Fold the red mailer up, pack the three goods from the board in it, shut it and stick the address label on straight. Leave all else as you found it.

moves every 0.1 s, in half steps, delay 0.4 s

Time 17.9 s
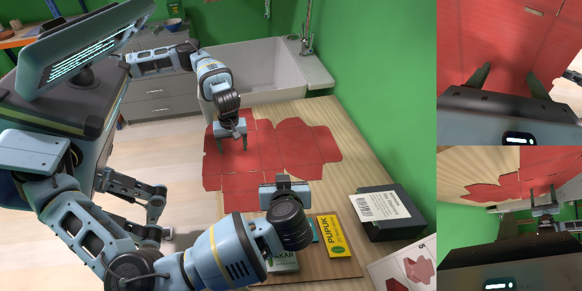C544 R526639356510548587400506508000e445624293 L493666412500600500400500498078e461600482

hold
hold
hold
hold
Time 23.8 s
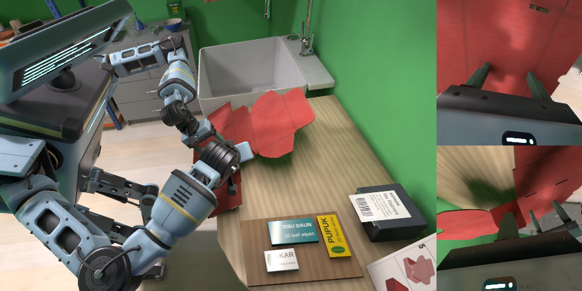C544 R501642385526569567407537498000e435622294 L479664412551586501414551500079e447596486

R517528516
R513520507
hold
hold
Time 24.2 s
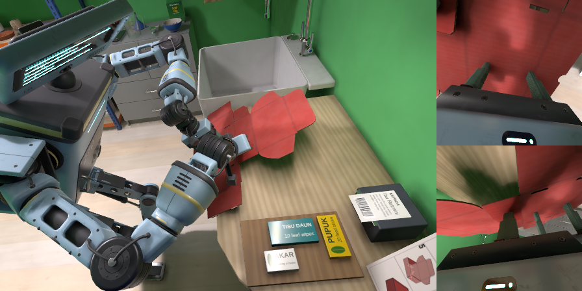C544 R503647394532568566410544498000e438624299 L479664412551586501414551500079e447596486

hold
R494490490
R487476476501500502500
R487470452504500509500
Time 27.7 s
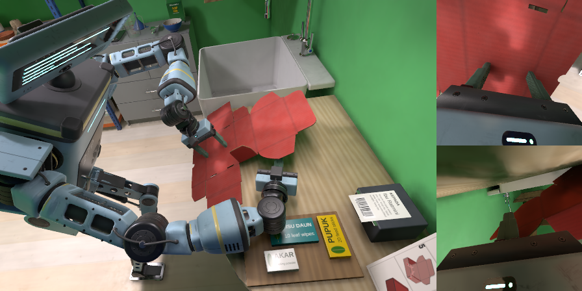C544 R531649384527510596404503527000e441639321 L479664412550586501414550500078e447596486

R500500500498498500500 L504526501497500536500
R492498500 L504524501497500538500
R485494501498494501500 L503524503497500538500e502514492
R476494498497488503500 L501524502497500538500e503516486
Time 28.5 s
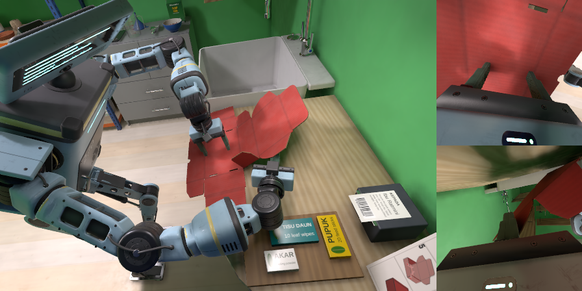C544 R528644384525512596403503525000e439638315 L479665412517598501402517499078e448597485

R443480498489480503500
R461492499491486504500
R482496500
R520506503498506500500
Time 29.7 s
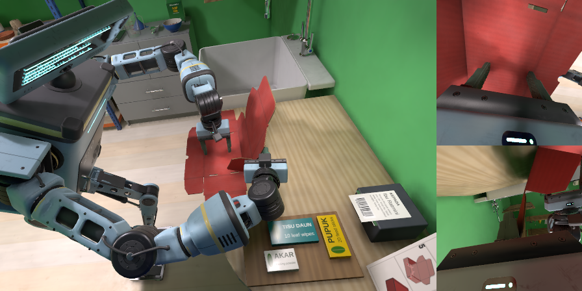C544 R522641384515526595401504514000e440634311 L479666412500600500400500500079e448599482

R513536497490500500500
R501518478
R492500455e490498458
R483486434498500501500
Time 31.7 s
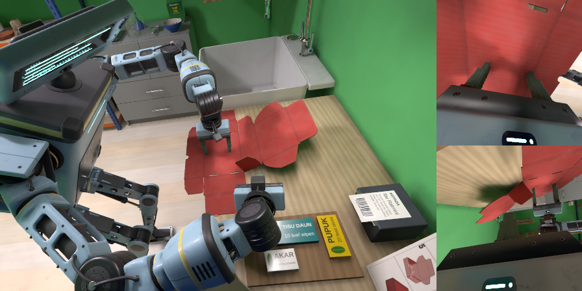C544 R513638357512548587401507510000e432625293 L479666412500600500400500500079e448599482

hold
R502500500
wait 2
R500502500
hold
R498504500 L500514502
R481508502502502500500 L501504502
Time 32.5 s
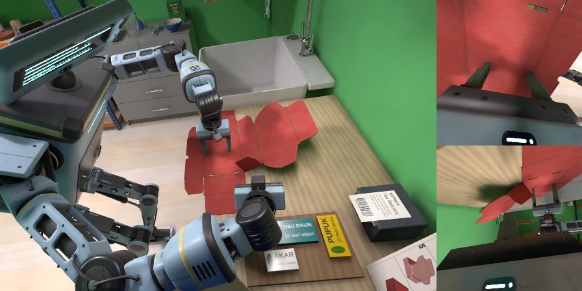C544 R513638357511548587401507509000e433625293 L479666412500600500400500500079e448599482

R456516502502504500500 L502492507
R428522501504506499500e433514436 L511488521
R409528500504508499500e415512428 L517488531
R401532500504508499500e409510433 L519500533
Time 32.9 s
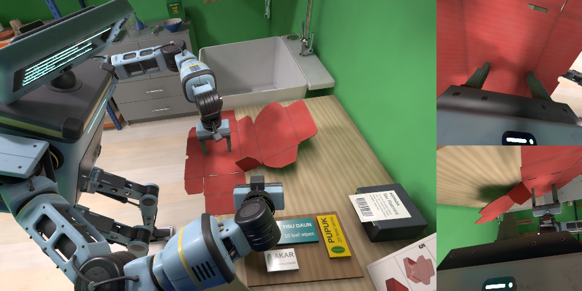C544 R512638357511548587401507509000e432625292 L479666412500600500400500500079e448599483

R399532502506508499500e408500438 L518510529
R399534502506508499500 L512522519
R398532504506508499500 L503526505
R400538506506508499500 L500522500
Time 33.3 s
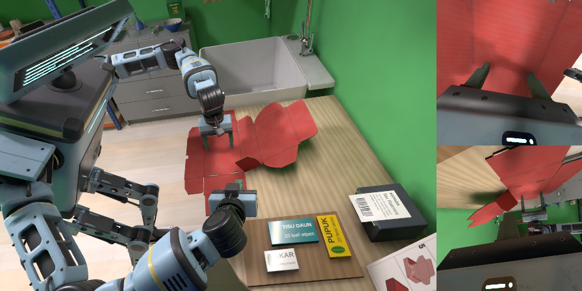C544 R496644357516545588401507515000e419628281 L482664417500600500400500499079e448599486

R407544510506506499500
R423554518506506499500
R443564523506504501500
R469574519
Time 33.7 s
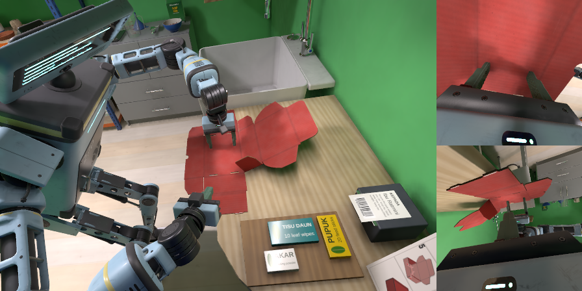C544 R473651358523541588403507522000e399626269 L484666420500600499400500499079e447600488

R490576514501500502500
R503562521e513538515
R509538531500500500500
R510518542
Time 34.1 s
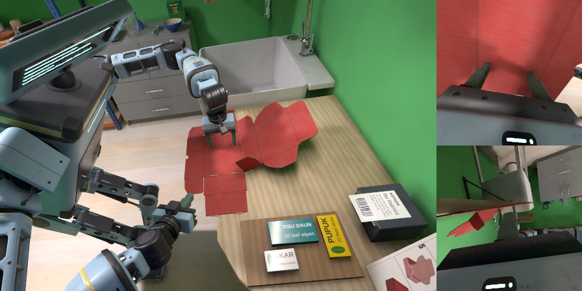C544 R458663362526537589404506526000e387623264 L484666420500600500400500499079e447600488

R506508543
R505502528
R504500509
R502500500
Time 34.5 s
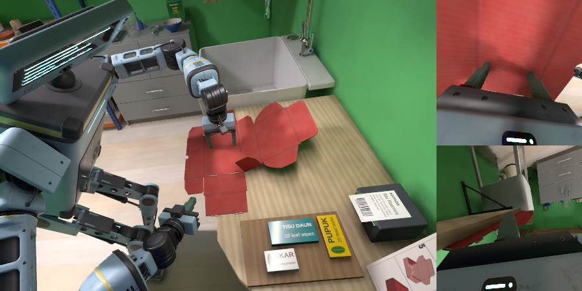C544 R458674368526537589404506526000e389632267 L484666420500600500400500499079e447600488

hold
R502498500498500500500
R502482499493500496500
R503464497486500490500
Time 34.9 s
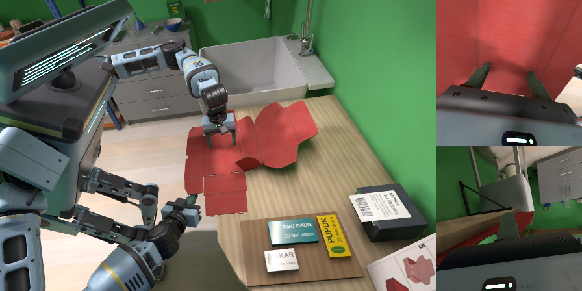C544 R459674373526537589404506526000e393635270 L484666420500600500400500499079e447600488

R501454502477498484500
R500452510472496479500
R499454522467494473500e531470501
R500460533464490471500e544490515
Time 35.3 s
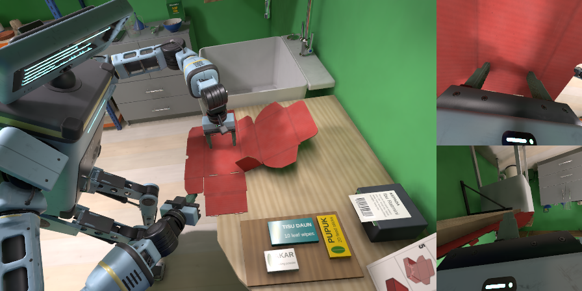C544 R459671373527540588404509526000e394633269 L484666420500600500400500499079e447600488

R503468538463488466500
R505480538463484464500
R504490536461480464500
R502498533461476466500
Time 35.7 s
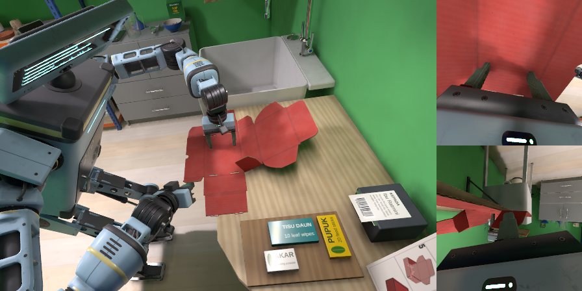C544 R458661376532553579406530518000e399624268 L484666420500600500400500499079e447600488

R501504531463474466500
R500508525464474469500
R501510523462472470500
R501510523462472470500e552492541
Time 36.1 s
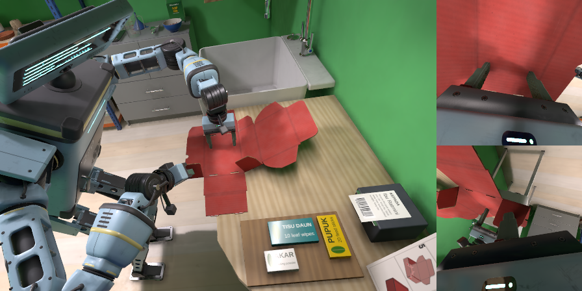C544 R458657384538565566417555493000e410627274 L484666420500600500400500499079e447600488

R501512523462470472500
R502516519461470474500
R502520517459470475500
R502522517458472477500
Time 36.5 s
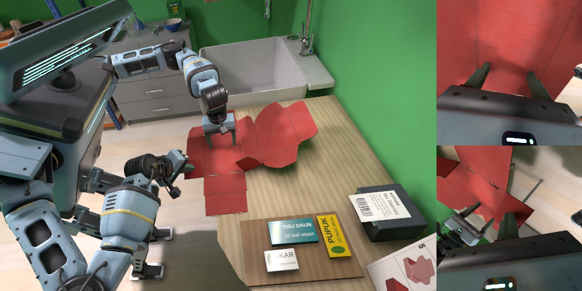C544 R458658389542573555437566460000e421628283 L484666420500600500400500499079e447600488

R501520515461474482500
R502520511466478488500
R502514507477486492500
R503508505e511492515
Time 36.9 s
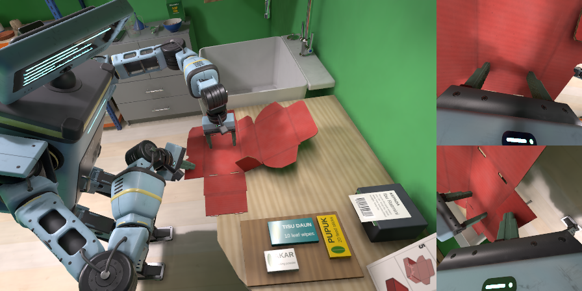C544 R458662393546579541462559429000e432627292 L484666420500600500400500499079e447600488

R503506503498500500500
hold
hold
R501504502500500502500
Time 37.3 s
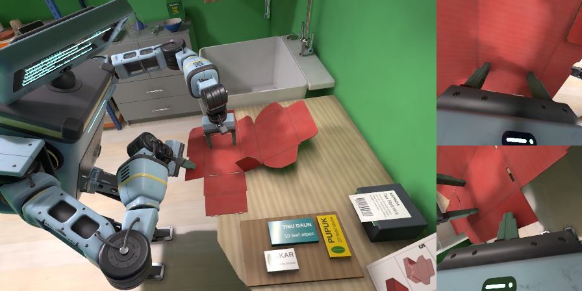C544 R458665395548582530477545413000e439625301 L484666420500600500400500499079e447600488

R489502502488496499500
R475498502472490497500
R458496502454482495500
R451492500442478492500e550446605
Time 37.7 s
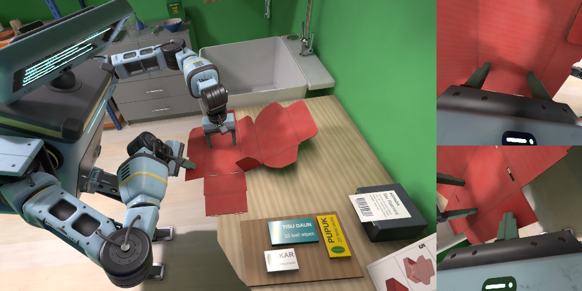C544 R458665395548583529478544413000e439624302 L484666420500600500400500499079e447600488

R452492501445480491500e547422610
R463498499455486489500e533420603
R478524499473492485500e519440581
R492548500488496483500e508466568
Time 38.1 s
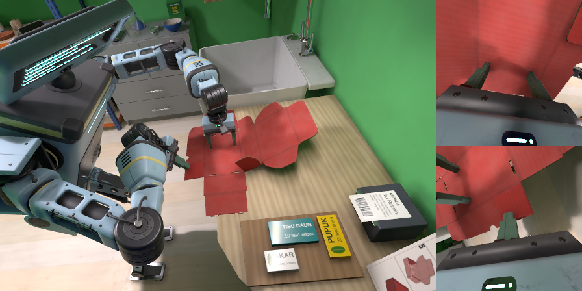C544 R451664395549586512488520403000e445621312 L484666420500600500400500499079e447600488

R510556500498498481500e502484552
R522548501503500478500e500506535
R531532501502500482500e501510515
R533514502501500486500
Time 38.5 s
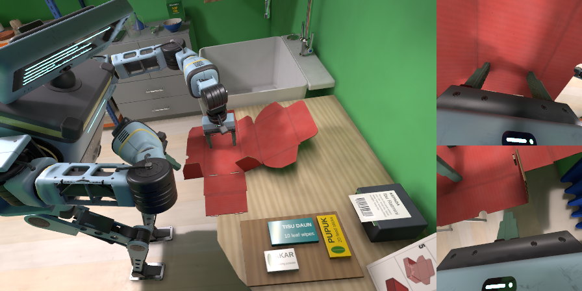C544 R445666395558581493498493400000e453606333 L484666420500600500400500499079e447600487

R530484503
R524460502
R525448500e499456479
R533446500e497452477
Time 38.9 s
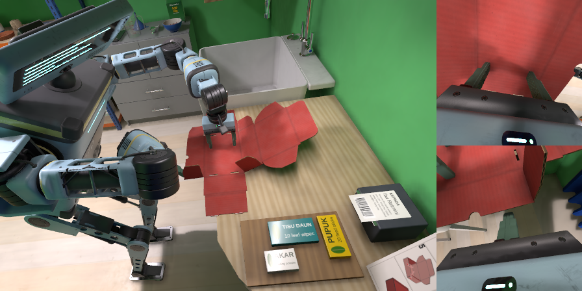C544 R449675395569572493497493400000e453605341 L484666420500600500400500499079e447600488

R539446499502498499500e496452466
R544450496
R545460494
R542470496502500500500
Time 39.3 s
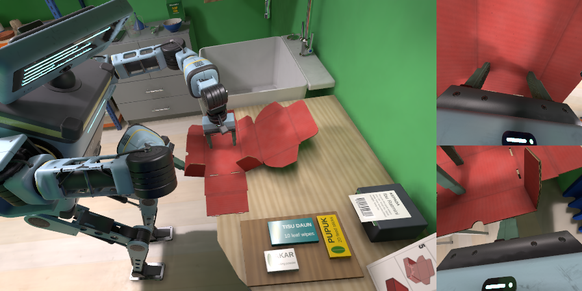C544 R454667395570571494497494400000e453600338 L484666420500600500400500499079e447600488

R529484499
hold
hold
hold
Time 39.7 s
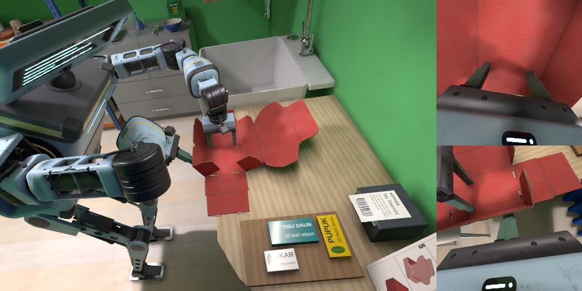C544 R462657394571571495498495400000e452592332 L484666420500600500400500498079e447600488

R486512499
R468526496499500504500e503516515
R463538485495502519500e502516500
R468542472492504533510e498516475
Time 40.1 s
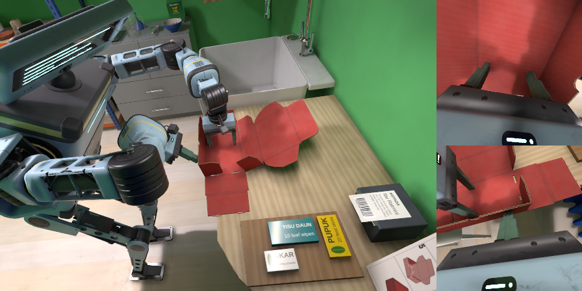C544 R464656394570571496499495400000e451590329 L484666420500600500400500498079e447600487

R481542452492504539500e491512446
R504536435495504536523
R517536414500502527500
R531530400504498517518
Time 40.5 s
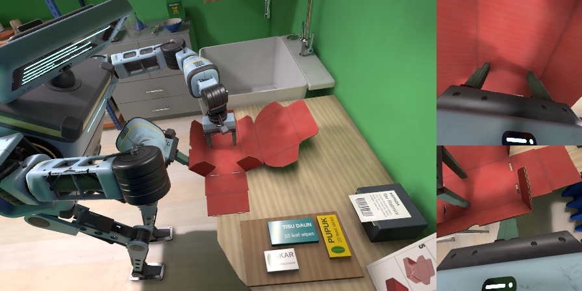C544 R457662393564577494499493400000e452593330 L484666420500600499400500498079e447600487

R533524397511494505500e433510362 L494522501
R532516401517492490512e416508364
R529512408519490482500
R527512422517490480500
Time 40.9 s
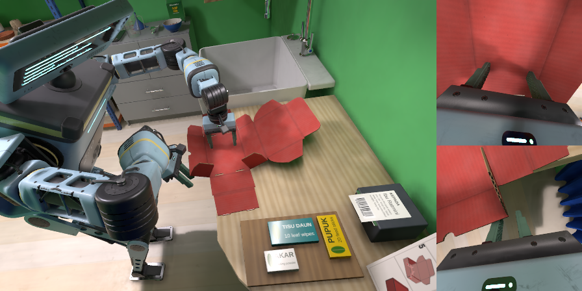C544 R458669377545589492499491400035e448595314 L484666420500600499400500498078e447600487

R533518450510494476500
R537524476505498472500
R536518494502500474500
R535502498501500478503
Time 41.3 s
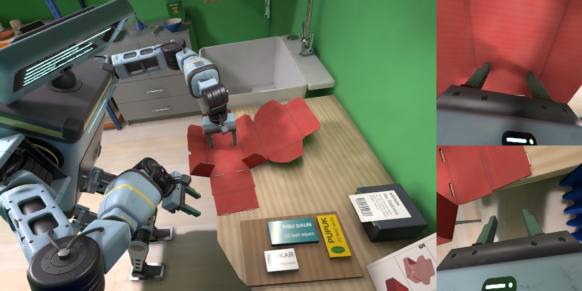C544 R464672357552585506506503400054e430597285 L484666420500600499400500499078e447600488

R525476498505496487500e486492488
R516454494510492494500e467476475
R508438494513488499500e453466466
R504434501514486501500
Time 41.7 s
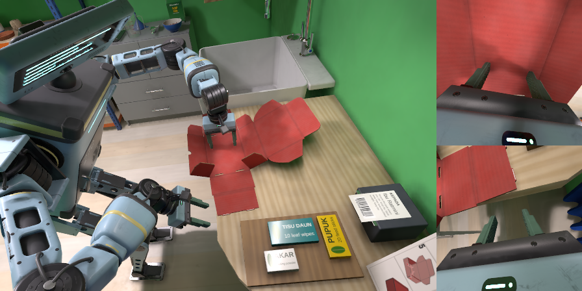C544 R471676352567574510509506401054e421605277 L484666420500600499400500499078e447600488

R503432515516484504500
R504430528516484504500
R503438540515484508500
R502444550516484510500
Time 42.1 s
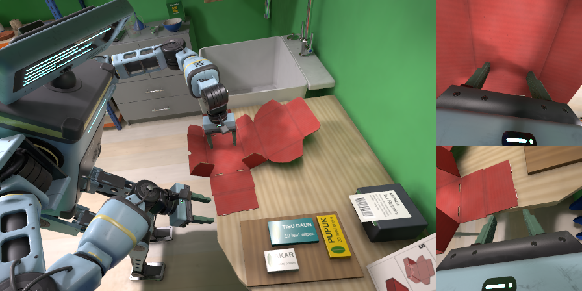C544 R474665351569570520516513402057e415601273 L484666420500600499400500499078e447600488

R507452557516486510500e524464520
R509458558512490509500
R508470553506494508500
R505480547503496505500
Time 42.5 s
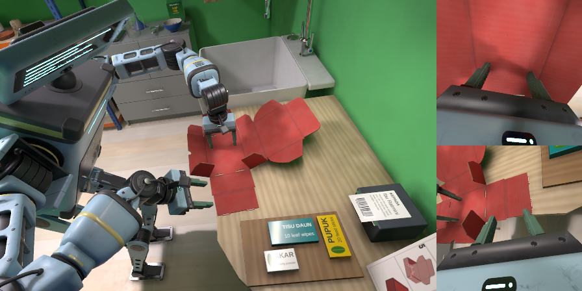C544 R474651358563569536526525407057e410595270 L484666420500600499400500499078e447600488

R503492530501498502500
hold
hold
hold
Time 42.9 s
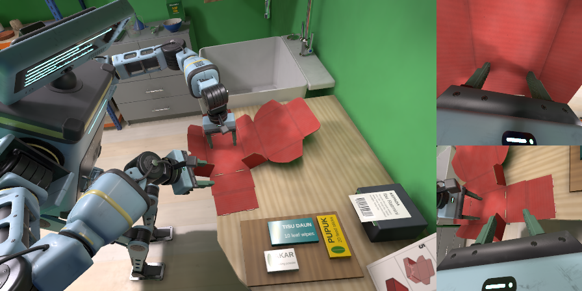C544 R476643369556570545530533411057e416588274 L484666420500600499400500499078e447600488

L497508503500498500500
L502496507500496500500
L514494512500488500500
L523496514500482498500
L518512511500486500500
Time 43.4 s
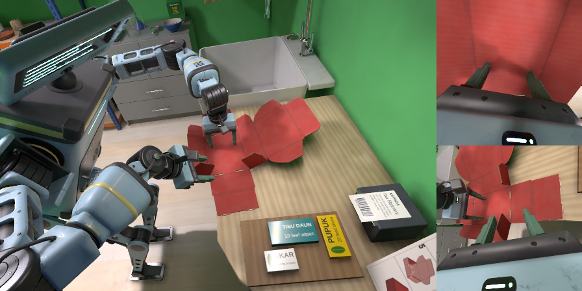C544 R476642372555570546531534411057e419587277 L484666420500600499400500499078e447600488

L507526504500494500500
L502522500e501506496
Le501504496
L496522501500504500500
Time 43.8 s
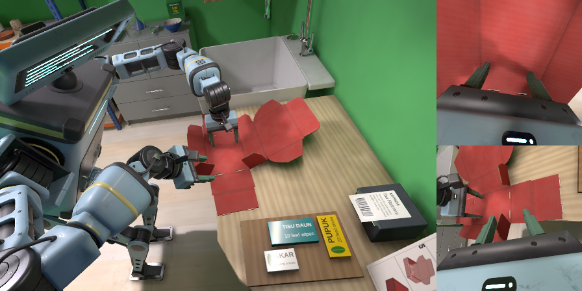C544 R476642372555570546531534411057e419587277 L487665422500600500400500491079e447600488

L492522500500508500500
L488522499500512500500
L485522501500514500500
L484522500500514500500
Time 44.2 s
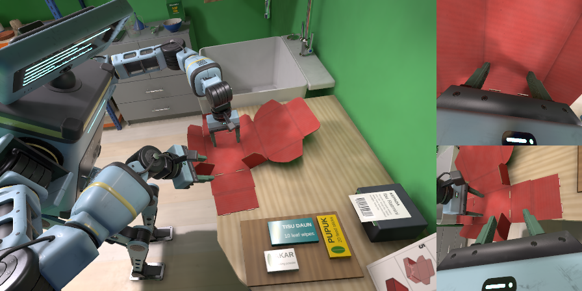C544 R476642372555570546531534411057e419587277 L488666423500600500401500488079e447600488

L484522500502514500500
L483522502502514500500
L483522502500512500500
L487522501500508500500
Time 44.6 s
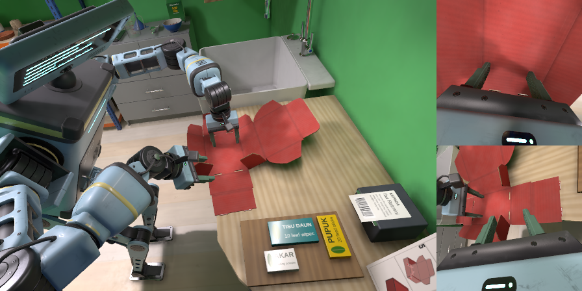C544 R476642372555570546531534411057e419587277 L487666422500600499400500494078e447600488

hold
hold
hold
L493522502
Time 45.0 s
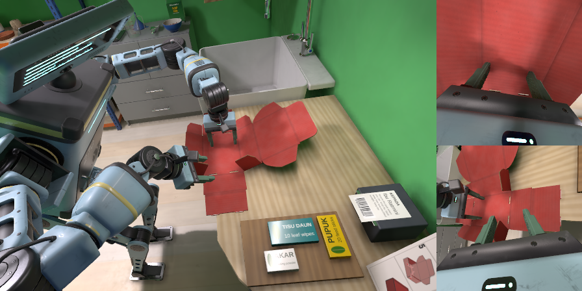C544 R476642372555570546531534411057e419587277 L485666422500600500400500502078e447600489

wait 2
R489520485492504506500
R475542469485510511500
R462564454476516515500
R452578443471518518500
R455584442470518515500e511514507
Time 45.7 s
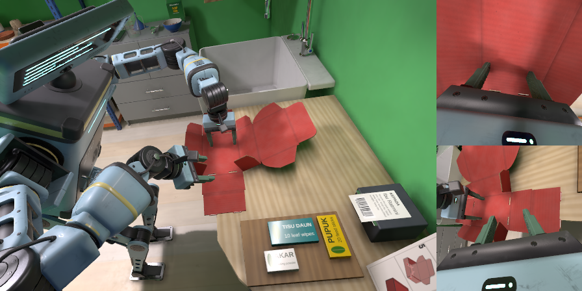C544 R476643371555570545530533411057e419587277 L484666422500600500400500503078e447600489

R466586444473516508500e514520510
R490582456481512493500
R515574471490508481500
R536562488496506472500e511568505
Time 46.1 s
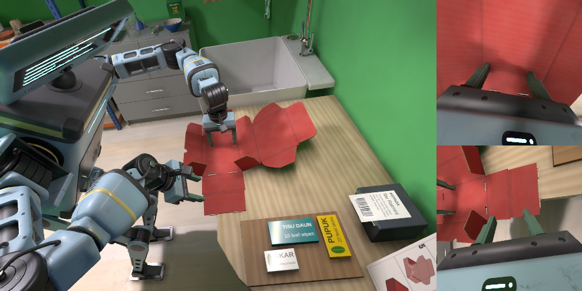C544 R467657361550583525516519403057e419589276 L484666422500600500400500503078e447600489

R549548500499504471500e513562507
R547524503500500475500
R534496502502498484500
R521466497506496491500
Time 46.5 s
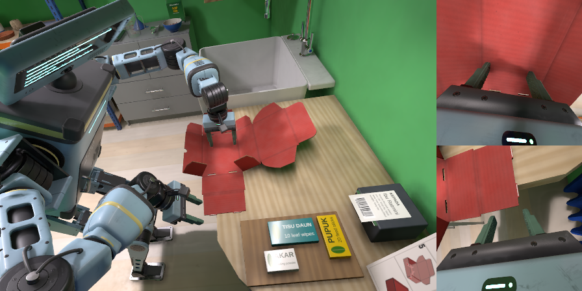C544 R466674353557581511509507401057e421597277 L484666422500600500400500503078e447601489

R512442493509492496500
R508430494512488501500
R506426501514486503500e454460468
R503424513516486504500e464462479
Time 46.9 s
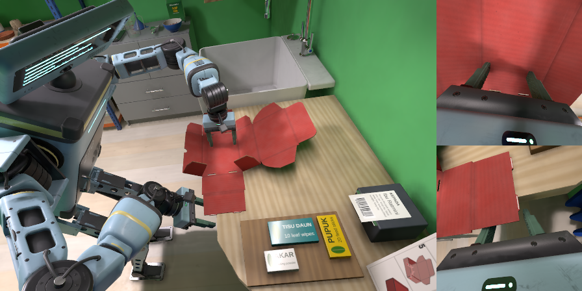C544 R474677353569571511510506401057e423606279 L484666422500600500400500503078e447600489

R502428527516484504500e477468486
R503434540517484506500e490468498 Le500508502
R504442550517484508500
R506448559516486510500
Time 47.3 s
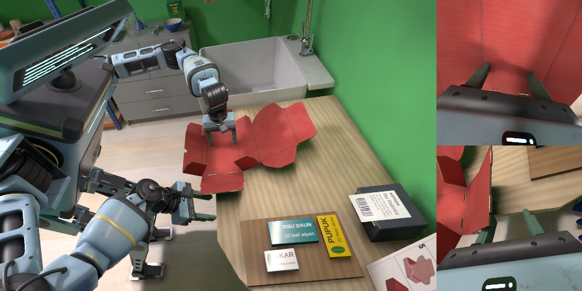C544 R475662352568570524519515403057e414599272 L484666422500600500400500503078e447600489

R508456560512488511500
R507468555508492510500
R504478550
R503490532
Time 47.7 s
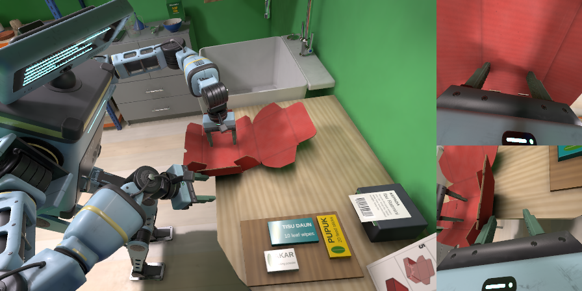C544 R476649361561569540529527408057e412592271 L484666422500600500400500503078e447600489

R502498511e507490506
hold
hold
R499508485498502500500
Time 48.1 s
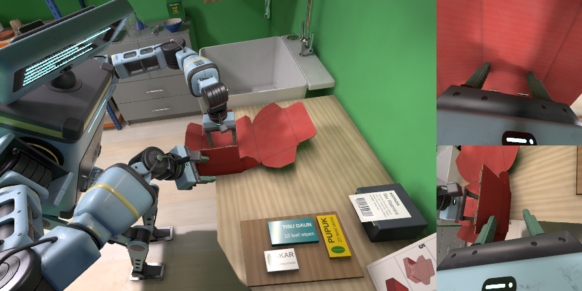C544 R477642372555570545531533411057e419587277 L484666422500600500400500503078e447600489

R495514468494504499500
R492520457492506500500
R487522453491508502492
R472524456491506510500
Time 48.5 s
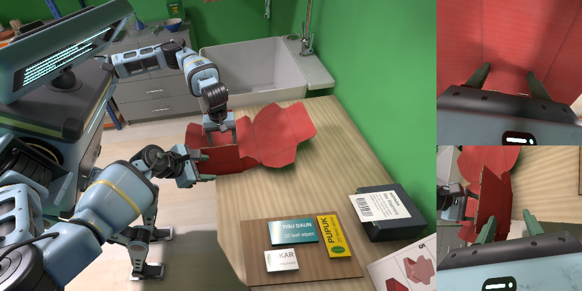C544 R477642372555570545531533411057e420586278 L484666422500600500400500503078e447600489

R458524463493504521495 L496522499
R457520473494502523500e478494488 L503522488
R469516482493502519500e489492493 L513522472500504500500
R499502494489506510500e516482512 L525522459
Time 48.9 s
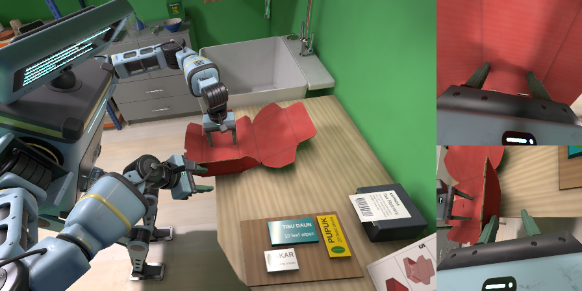C544 R474646363556573539526529408049e415589274 L484666422500600500400500503078e447600489

R528490503484510504500 L530522452
R552476513475514502500 L530522452
R563468520467516502500e581452580 L530522452
R502502500500500500500e500500500 L502502500500500500500
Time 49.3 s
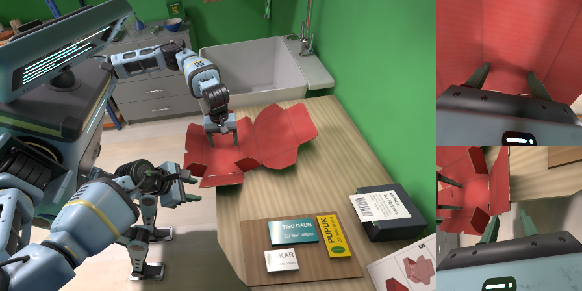C544 R466650358546582534520527406044e410588271 L486666419499600501400499504079e447600486

hold
hold
hold
hold
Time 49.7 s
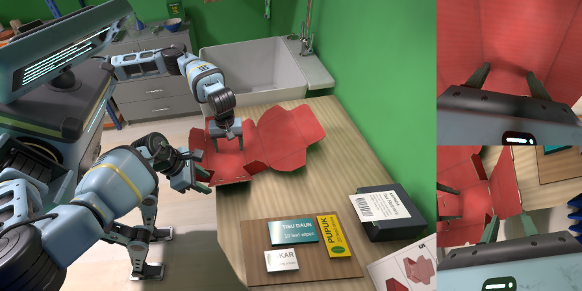C544 R476644361547587515511511401044e423580282 L490666413499600501400499504079e449601478

R502500500 L501502504500498500500
R509494504494504501500 L499500512500486500500
R519486513487508501500 L497500520498476500500
R526482521483510502500 L497508520496480499500
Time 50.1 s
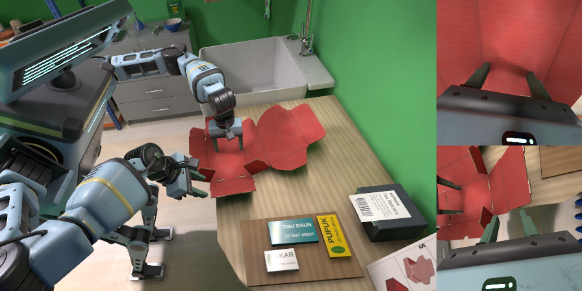C544 R472647359547585523514518403044e418583277 L490666413499600501400499504079e449601478

R528482519483510502500 L498516510498490500500
R529486517484508498500 L499518504
R530492520486508497500 L500518500
R530502522491506494500 L506518493502502500500
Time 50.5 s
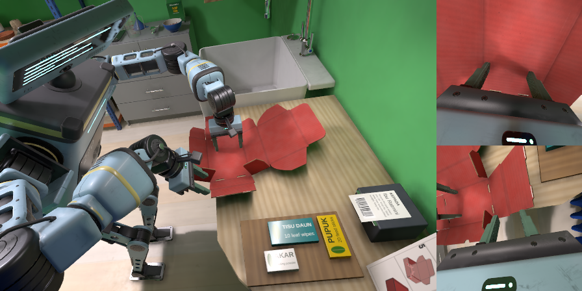C544 R475645361547587516511512401044e422580281 L490666416500600500400500493079e448601481

R526510521496502491500 L510518484500504500500
R518512511500500492500 L516518475498506500500
L518518469498508500500
R502502499 L518518469498508500500
